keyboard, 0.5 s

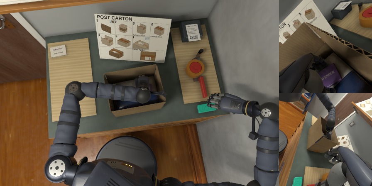R 371 921 148, -4 99 16, -95 -8 30, 78, tips 15 1 125, 21 93 125, 4 93 125, -13 94 122, -28 95 107. L 38 1123 294, 0 100 -7, -2 -7 -100, 69, tips 15 -4 124, 21 -89 125, 3 -89 125, -13 -89 122, -27 -89 109. Base. Camera 2034, 0 97 23, 100 0 0

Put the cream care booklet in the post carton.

L> r81
